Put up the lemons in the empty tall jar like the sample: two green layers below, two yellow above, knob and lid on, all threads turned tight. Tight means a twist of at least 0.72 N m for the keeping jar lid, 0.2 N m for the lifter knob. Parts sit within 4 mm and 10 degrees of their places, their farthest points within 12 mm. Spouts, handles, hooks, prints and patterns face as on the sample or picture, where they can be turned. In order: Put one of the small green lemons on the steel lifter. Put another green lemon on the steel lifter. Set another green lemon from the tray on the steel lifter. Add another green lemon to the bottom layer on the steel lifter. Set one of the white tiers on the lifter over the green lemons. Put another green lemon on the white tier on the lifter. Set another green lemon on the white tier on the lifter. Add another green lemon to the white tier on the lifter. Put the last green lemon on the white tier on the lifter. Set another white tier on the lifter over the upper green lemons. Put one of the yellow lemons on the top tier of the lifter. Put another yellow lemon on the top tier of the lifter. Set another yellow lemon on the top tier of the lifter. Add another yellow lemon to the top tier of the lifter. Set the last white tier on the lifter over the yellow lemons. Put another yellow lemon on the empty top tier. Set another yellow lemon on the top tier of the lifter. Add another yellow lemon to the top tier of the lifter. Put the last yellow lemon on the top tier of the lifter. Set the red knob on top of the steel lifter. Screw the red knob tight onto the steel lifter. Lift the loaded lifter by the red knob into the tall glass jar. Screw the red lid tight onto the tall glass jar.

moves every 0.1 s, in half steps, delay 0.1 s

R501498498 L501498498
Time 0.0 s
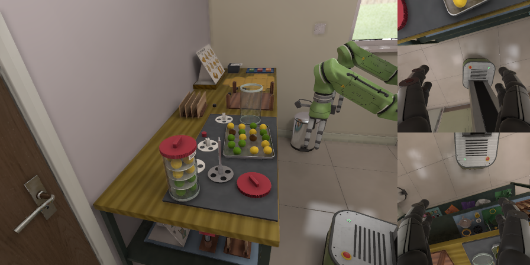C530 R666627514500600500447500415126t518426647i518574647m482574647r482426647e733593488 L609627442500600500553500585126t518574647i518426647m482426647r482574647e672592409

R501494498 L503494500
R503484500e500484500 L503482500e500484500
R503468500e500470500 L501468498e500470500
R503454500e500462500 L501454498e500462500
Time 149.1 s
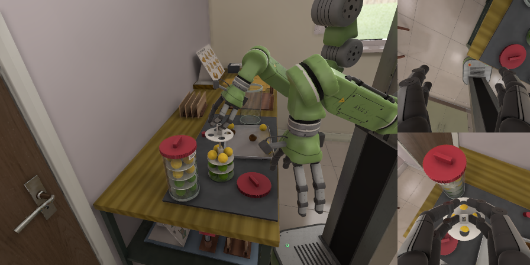C530 R511600432444582490482500598011t518487646i518513646m482514647r482486647e608588462 L552603351500600500487500599126t518574647i518426647m482426647r482574647e622568366

R500514500504498493500m500488495
R500518500
R502520501501500498500m500487495r500513495
R504522501
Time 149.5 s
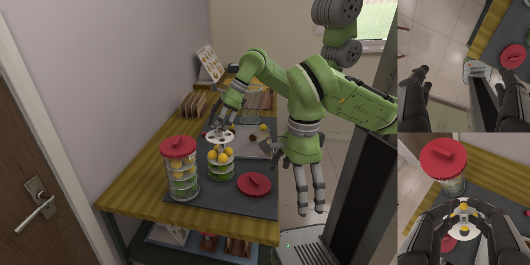C530 R511603432447584490481499598011t518487646i518513646m482514647r482486647e607587462 L552603351500600500487500599126t518574647i518426647m482426647r482574647e622568366

R504520501m500487495
R503520500
R502516501r500513494
hold
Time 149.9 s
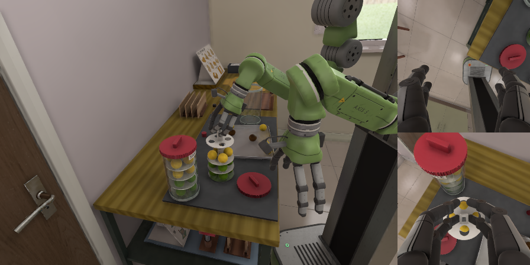C530 R511608432448585491481499598011t518487646i518513646m482514647r482486647e608589462 L552603351500600500487500599126t518574647i518426647m482426647r482574647e622568366

Rm500486494r500514494
hold
hold
R503514500
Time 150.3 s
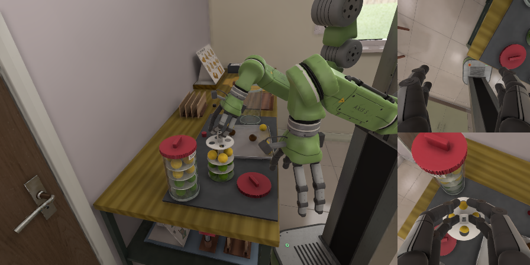C530 R511609432448585491481499598011t518487646i518513646m482514647r482486647e609589462 L552603351500600500487500599126t518574647i518426647m482426647r482574647e622568366

R503530500501500498500
R502532501
R502524501501500498500r500515494
R503512500m500486494
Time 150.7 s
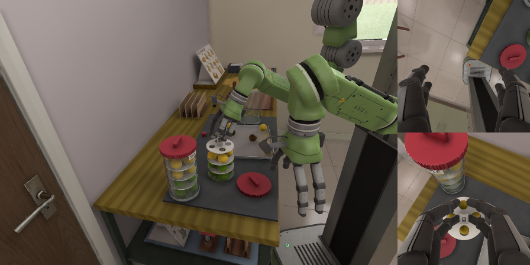C530 R511614432448585491481498598011t518487646i518513646m482514647r482486647e610590463 L552603351500600500487500599126t518574647i518426647m482426647r482574647e622568366

hold
Rm500485494
hold
Rt500497500i500503500m500488494r500512495
Rt500491500i500509500m500495494r500506495
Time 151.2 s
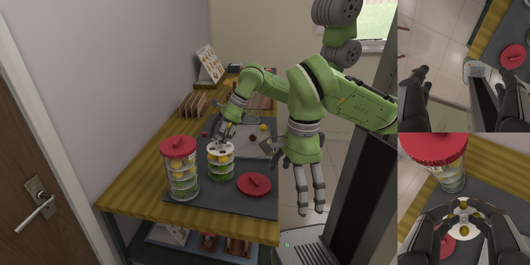C530 R511616432449585492481498598011t518487646i518513646m482514647r482486647e610590463 L552603351500600500487500599126t518574647i518426647m482426647r482574647e622568366

Rt500489500i500512500m500500495r500501496
Rm500501496r500499496
Rm500503498r500497498
Ri500502500m500504500r500496500
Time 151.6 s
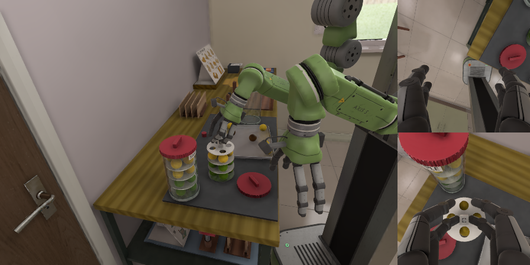C530 R511616432449585492481498598031t518476647i518523646m482516643r482485644e610590463 L552603351500600500487500599126t518574647i518426647m482426647r482574647e622568366

Rm500505501r500494501
Rm500506503r500493503
Rm500506503r500494503
Rm500504503
